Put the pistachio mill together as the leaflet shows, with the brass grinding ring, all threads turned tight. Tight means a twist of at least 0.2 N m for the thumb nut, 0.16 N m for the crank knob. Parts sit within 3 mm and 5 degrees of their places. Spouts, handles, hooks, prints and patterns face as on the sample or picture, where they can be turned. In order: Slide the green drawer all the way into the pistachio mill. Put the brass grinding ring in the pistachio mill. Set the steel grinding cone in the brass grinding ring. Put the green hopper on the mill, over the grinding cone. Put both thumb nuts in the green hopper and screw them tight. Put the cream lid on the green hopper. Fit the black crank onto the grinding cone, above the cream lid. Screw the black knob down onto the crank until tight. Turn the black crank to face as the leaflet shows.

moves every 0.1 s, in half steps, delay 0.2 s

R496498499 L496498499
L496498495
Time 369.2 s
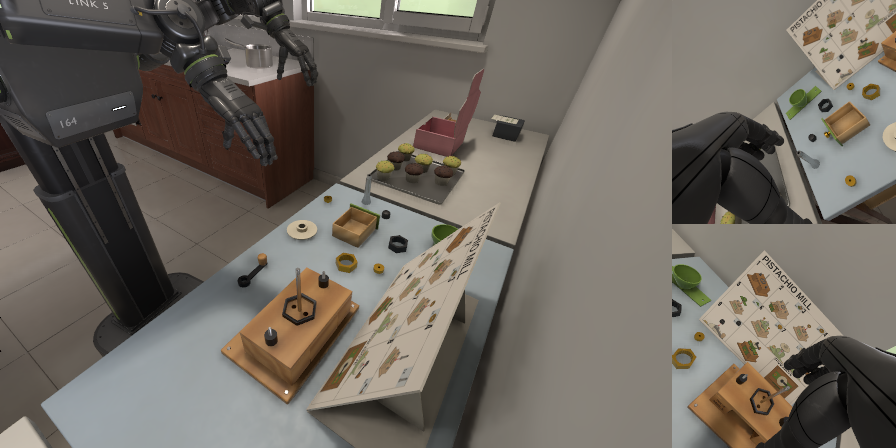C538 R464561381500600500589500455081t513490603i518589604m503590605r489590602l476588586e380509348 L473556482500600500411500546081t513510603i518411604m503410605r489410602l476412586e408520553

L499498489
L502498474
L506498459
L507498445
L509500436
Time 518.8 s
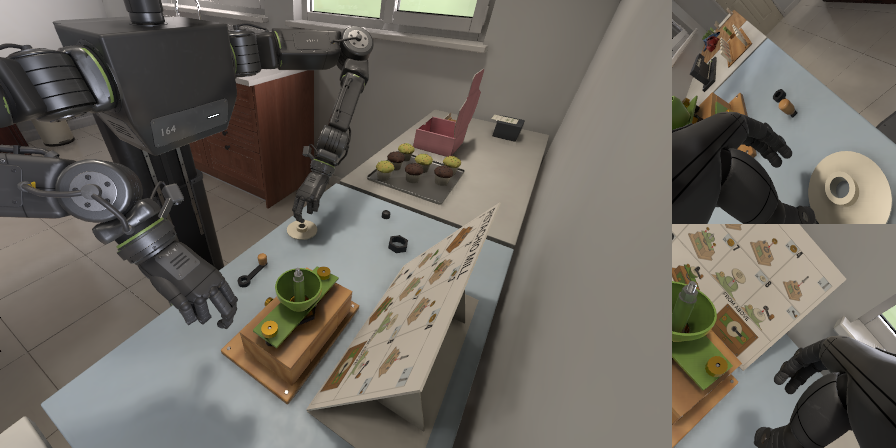C538 R458593319499600500593501464041t513513604i520566605m505566605r491534555l482533549e363534315 L485628426499600500553500585047t513490604i520431605m505431605r492466555l482468550e513540503

R435448473501432498500
R443452476501438498500
R455462483500452500500
R467472487500466500500
R482484494500480500500
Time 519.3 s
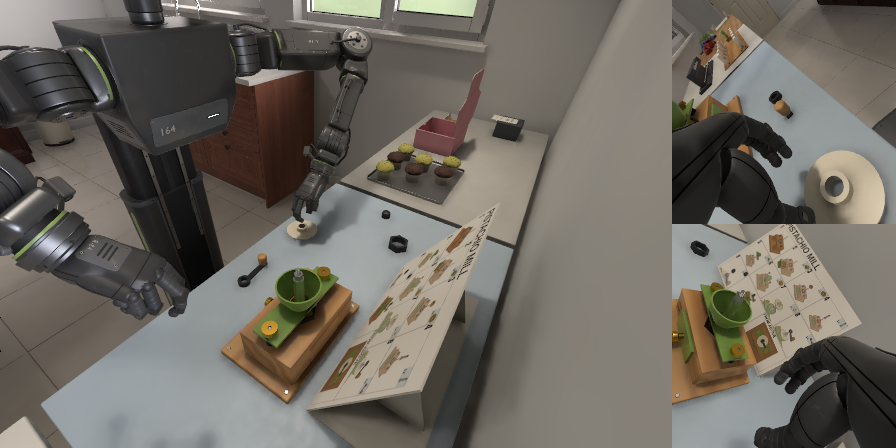C538 R445582313500600500599500510041t513513604i520566605m505566605r491534555l482533550e349538320 L484628426499600500555500584047t513490604i520431605m505431605r492466555l482468550e513541503

R490492497
hold
hold
hold
hold
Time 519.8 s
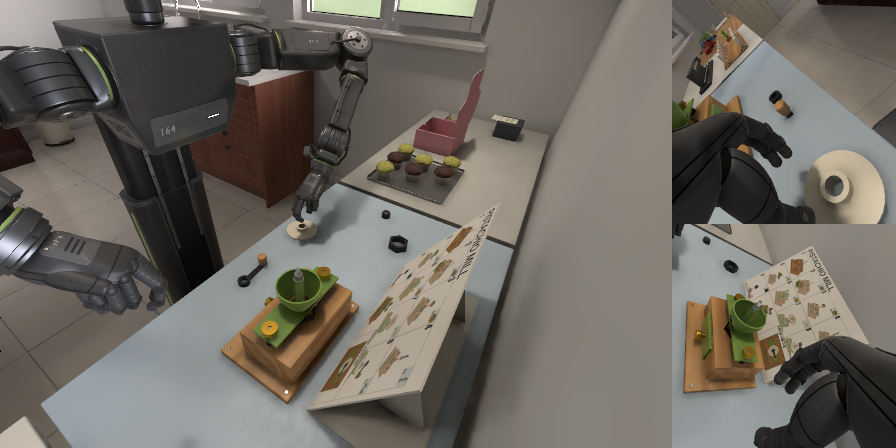C538 R441579311500600500597500525041t513513604i520566605m505566605r491534555l482533550e347539320 L485628426499600500555500584047t513490604i520431605m505431605r492466555l482468550e513541503

hold
hold
R499500502
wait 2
L495506504
L492512507e497518500
L487526510e497528508
L483536512e494542508
L483546512e494548505
R499498502 L483550512e492550507
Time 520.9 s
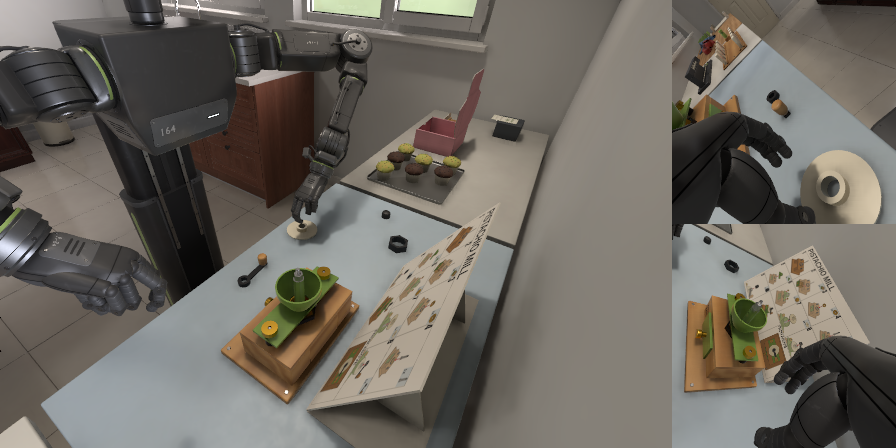C538 R441579311500600500597500525041t513513604i520566605m505566605r491534555l482533550e347539320 L484630427499600500555500584047t513490604i520431605m505431605r492466555l482468550e512543504

L488548509e493546502
L492540507e494536501
L495530504e494530501
L498520503e495522504
L499512502
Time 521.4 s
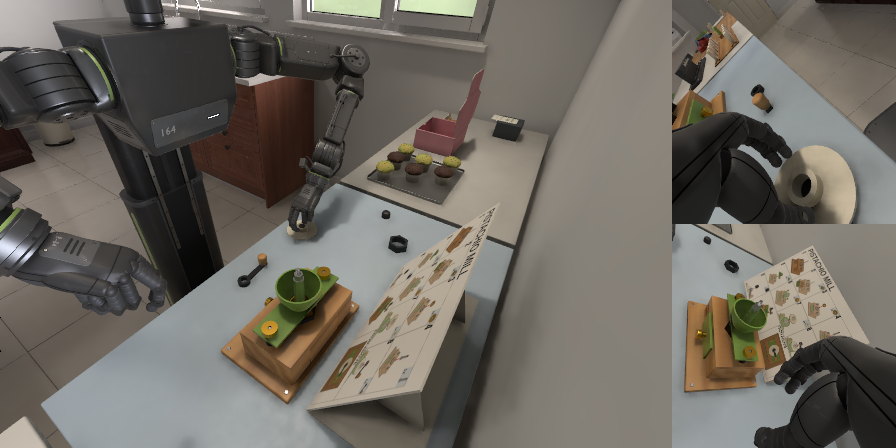C538 R441579311500600500597500525041t513513604i520566605m505566605r491534555l482533550e347539320 L481639429499600500555500584047t513490604i520431605m505431605r492466555l482468550e511552505

hold
L499502502
hold
hold
hold
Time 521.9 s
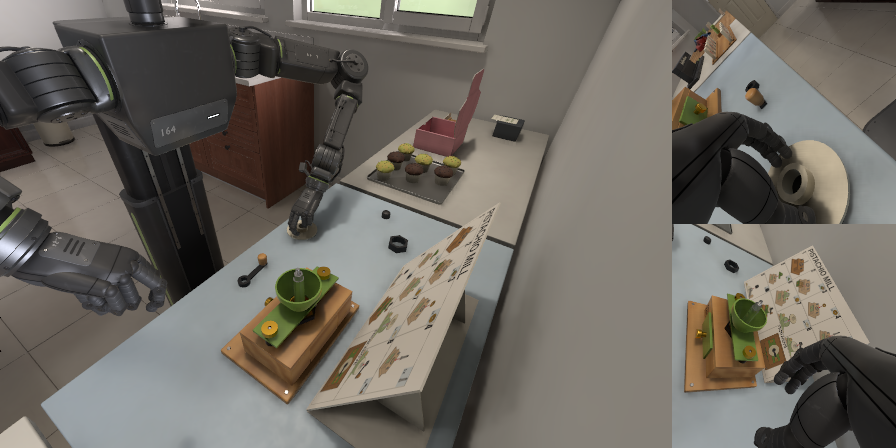C538 R441579311500600500597500525041t513513604i520566605m505566605r491534555l482533550e347539320 L481642429499600500555500584047t513490604i520431605m505431605r492466555l482468550e510555505

hold
Lt500496500i500503500m500502500
Lt500494500i500505500m500505500
Li500505500
Lt500496500i500505500m500505500
Lt500496500i500504500m500504500
Lt500496500i500505500m500504500
Lt500496500i500504500m500504500
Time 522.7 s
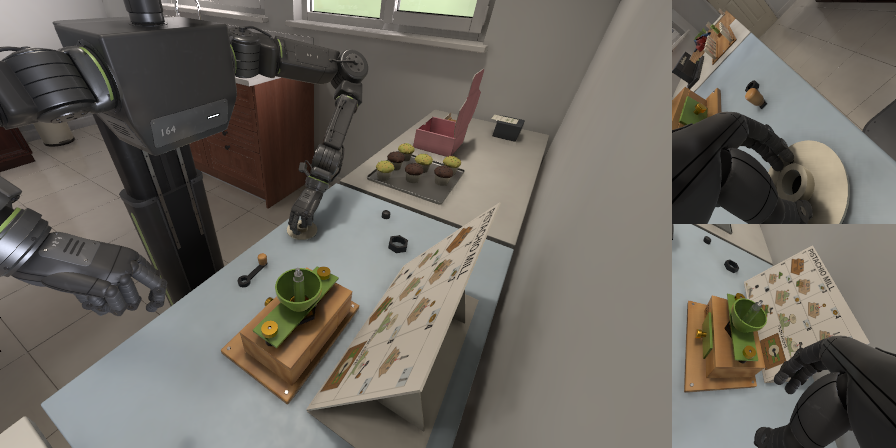C538 R441579311500600500597500525041t513513604i520566605m505566605r491534555l482533550e347539320 L481642429499600500555500584036t513484604i520436605m505436605r492466555l482468550e510555505

Lt500496500i500504500m500504500
Lt500501500i500504500m500504500
Lt500501500i500499500m500504500
Li500499500m500505500
Lt500498500i500501500m500499500
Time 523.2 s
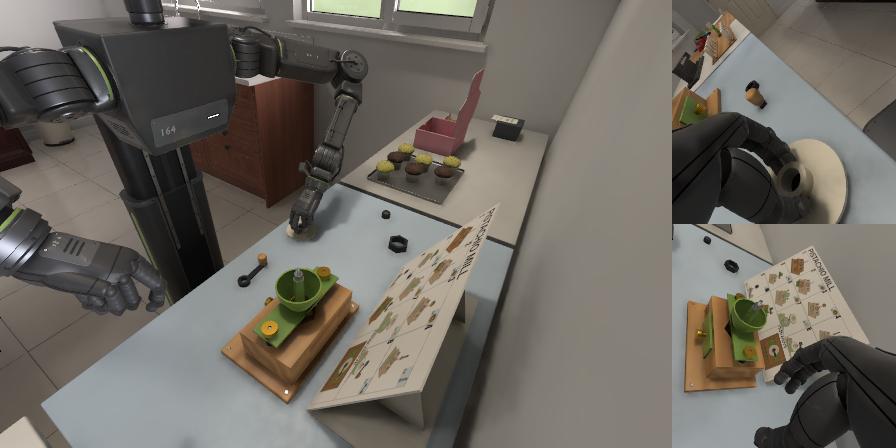C538 R441579311500600500597500525041t513513604i520566605m505566605r491534555l482533550e347539320 L481642429499600500555500584027t513481605i520442605m505442605r492466555l482468550e510555505

Lt500491498i500505499m500502499r500500499l500500499
Lt501488498i499506499m500503499r500500497l501500498
L499498502i499506499m500505499
L499494502t501488498i499507499m500506498r500500498l501499498
L500486500t501486496i499508498m500507497r500500498l501500498
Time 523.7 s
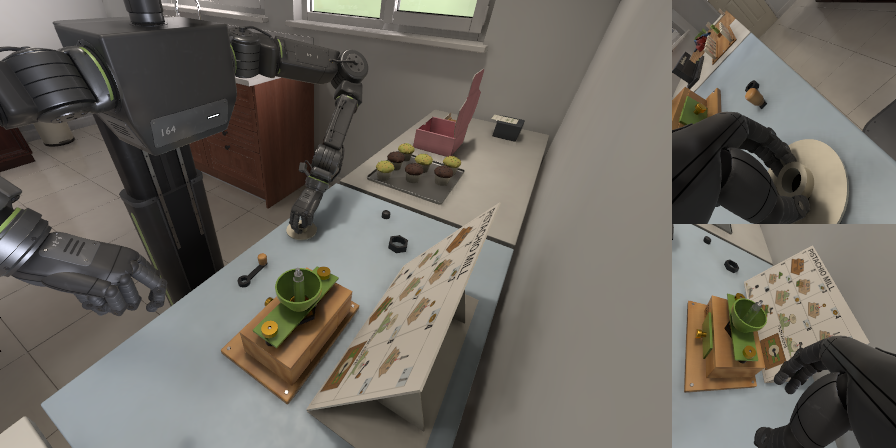C538 R441579311500600500597500525041t513513604i520566605m505566605r491534555l482533550e347539320 L481642429499600500555500584025t513480604i520442605m505444605r492466553l482468549e510555505

L499472494501498498500r500500498l501500498
L499458484501496498500t501483495i499510497m500508497r500500498l500500498
L501444463500492500500r500500498l500500498
L504434442500486500500t501482495m499508497r500500498l500500498
L504426420500480500500t502480494i498511497m499509497r500499498
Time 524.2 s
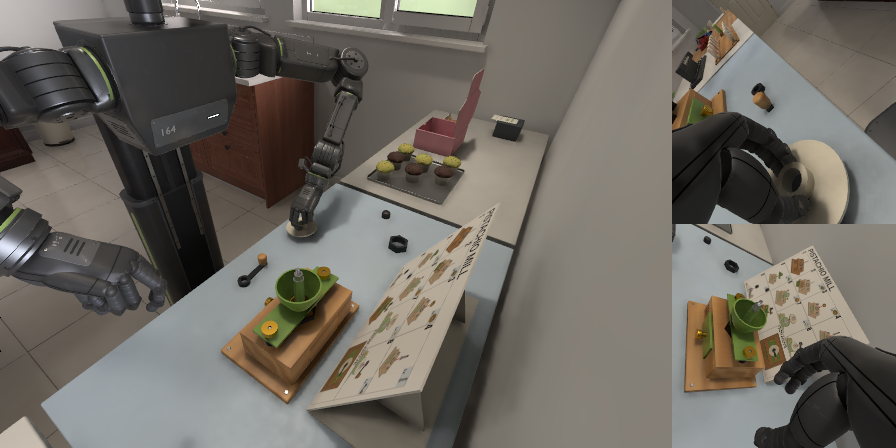C538 R441579311500600500597500525041t513513604i520566605m505566605r491534555l482533550e347539320 L481637427500600501554500584023t513480604i520443605m506445605r492466550l483467546e510553506

L505420405500476500500t502478494i498512497m499510497l500499499
L507416397498474499500l500499499
L507414394498474499500r500499499
L505412395497474500500m500510496l500499499
L507412397497474500500e516470414
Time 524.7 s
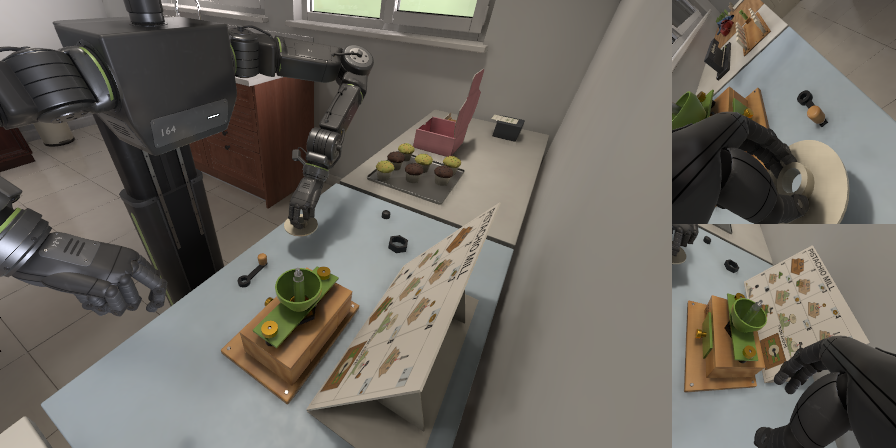C538 R441579311500600500597500525041t513513604i520566605m505566605r491534555l482533550e347539320 L483623410500600501541499591023t513480604i520443606m504445605r492466548l482466544e514551497

L507412397497472500500
L507412394498472499500r499499499
L506412391500470500500
L506414388500468500500
L507420384497466500500
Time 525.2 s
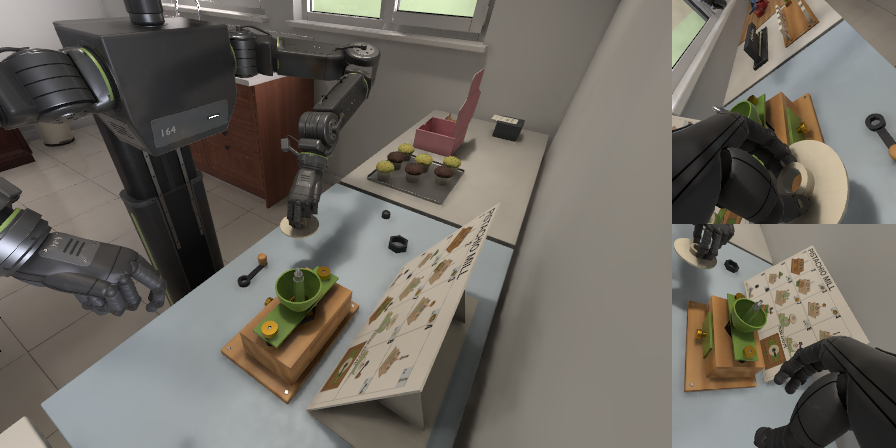C538 R441579311500600500597500525041t513513604i520566605m505566605r491534555l482533550e347539320 L484606389500600501524499597023t513480605i520443606m505445605r492464547l482465543e517545481

L508428379497466500500
L511442375498464499500e475472382
L510458373498462499500e468478381
L509476381498462499500e463488391
L509492393498466499500e460498398
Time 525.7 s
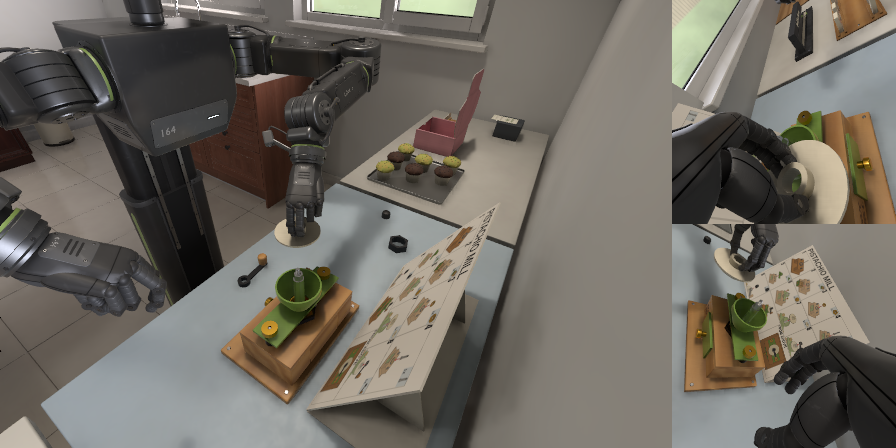C538 R441579311500600500597500525041t513513604i520566605m505566605r491534555l482533550e347539320 L486591365499600501501499600023t513480605i520443606m505445605r491464547l482465543e516539460

L508502418498474499500
L506506444498482499500
L503506470
L501504488498494499500
hold
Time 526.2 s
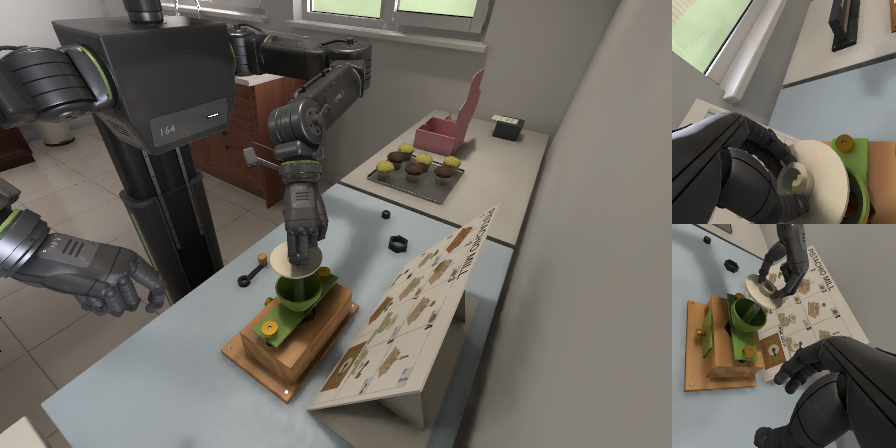C538 R441579310500600500597500525041t513513604i520566605m505566605r491534555l482533550e347539320 L488590346499600501481499598023t513480605i520443606m505445605r491464547l482465543e509538441

hold
L500500503
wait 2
L501500506497500500500
L502504507496500502500
L502512507
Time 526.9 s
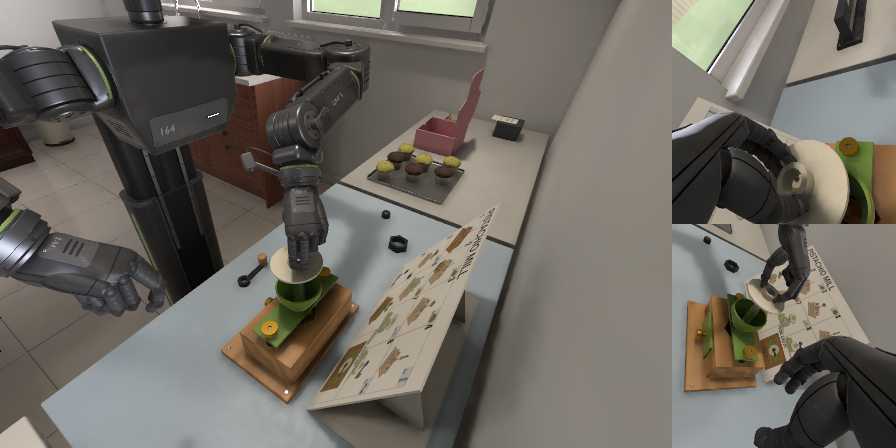C538 R441579311500600500597500525041t513513604i520566605m505566605r491534555l482533550e347539321 L488591345500600501480499598023t513480605i520443606m505445605r491464547l482465543e508538439

L502522507496500502500
L501532506
L499538504
L499536504499500502500
L499528504
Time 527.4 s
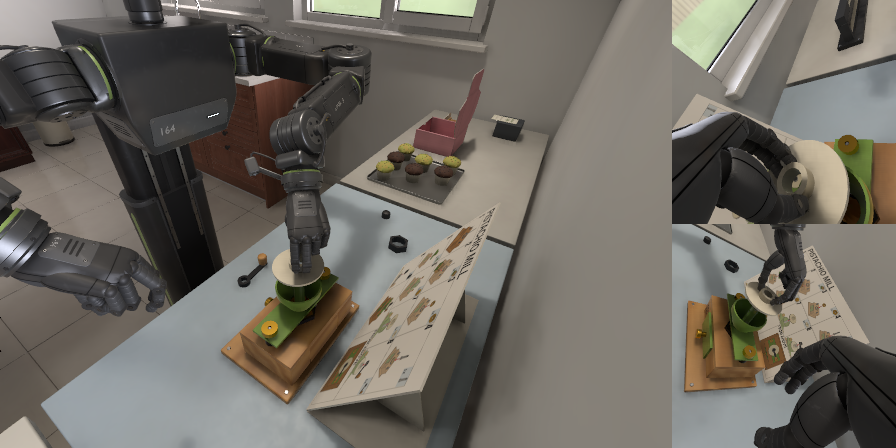C538 R441579311500600500597500525041t513513604i520566605m505566605r491534555l482533550e347539321 L488594345499600498480501598023t513480605i520443606m505445605r491464547l482465543e508541441

L499518504
hold
hold
hold
hold
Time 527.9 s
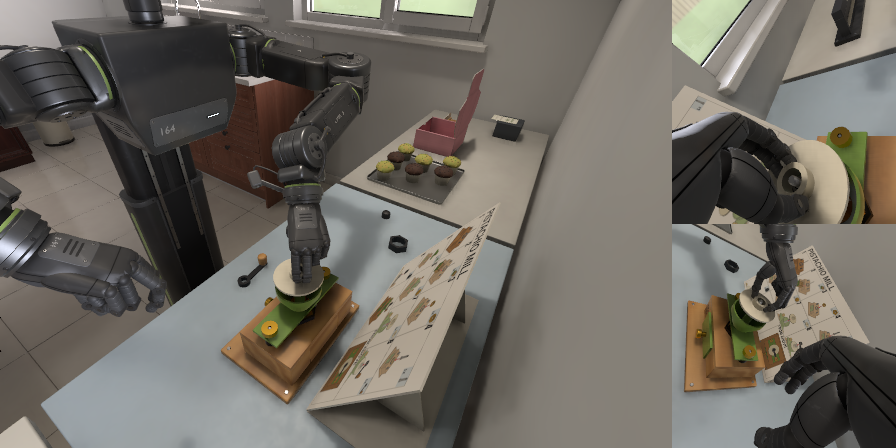C538 R441579311500600500597500525041t513513604i520566605m505566605r491534555l482533550e347539321 L488600346498600498480501598023t513480605i520443606m505445605r491464547l482465543e508544441

L499500502
L499502502
L499506502
L500510503
L499510504
L499508504
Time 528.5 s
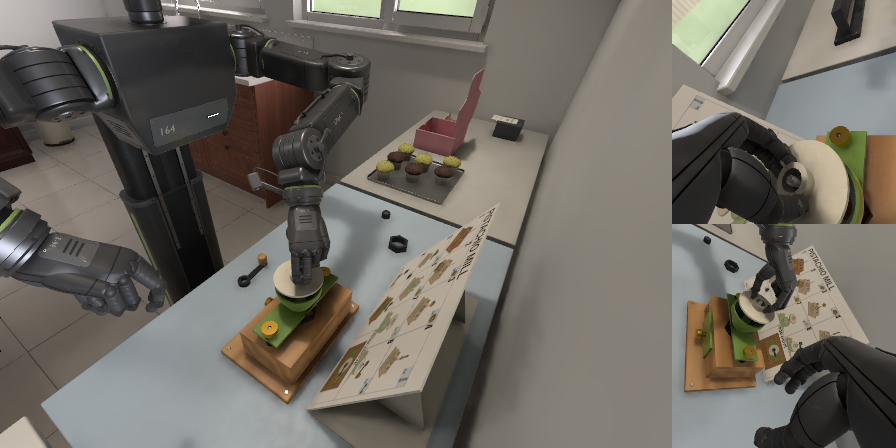C538 R441579311500600500597500525041t513513604i520566605m505566605r491534555l482533550e347539321 L488600345498600498480501598023t513480605i520443606m505445605r491464547l482465543e508545441

hold
hold
hold
hold
L500502503
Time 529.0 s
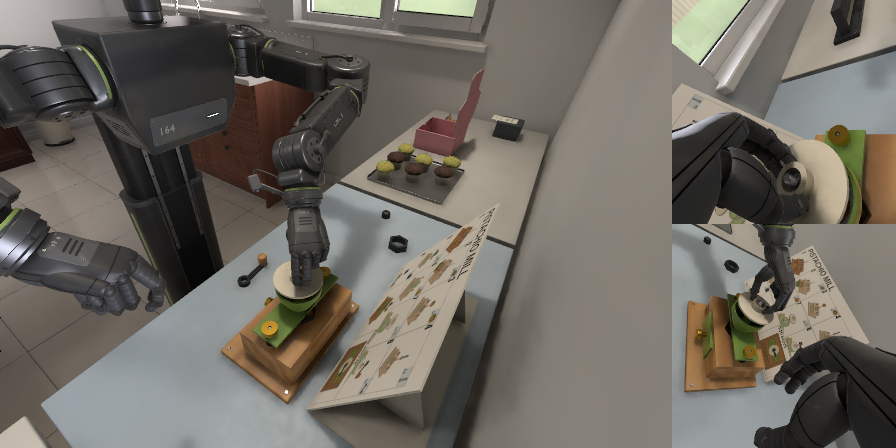C538 R441579311500600500597500525041t513513604i520566605m505566605r491534555l482533550e347539320 L488601346498600498480502598023t513479605i520443606m505445605r491464547l482465543e508545441

L500500503
L498498503500500497500
L498498503498500496500
L498500503498502496500
L499502504
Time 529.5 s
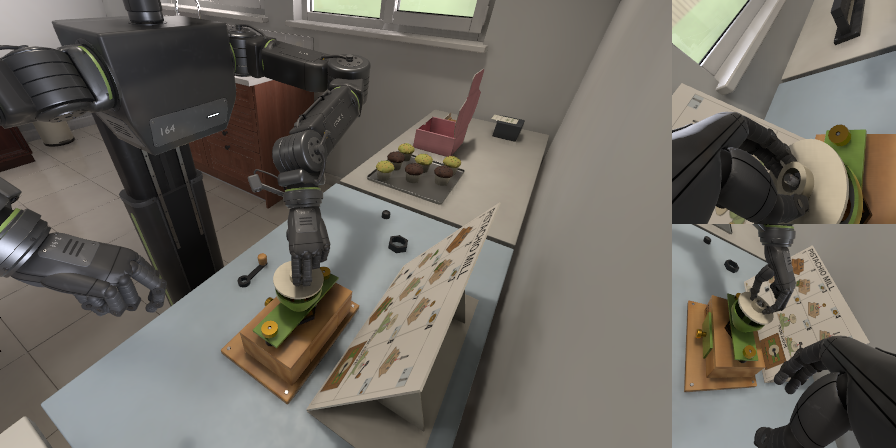C538 R441579311500600500597500525041t513513604i520566605m505566605r491534555l482533550e347539320 L488601345498600498480502598023t513480605i520443606m505445605r491464547l482465543e508545441

L499504504
L499506504
hold
hold
hold
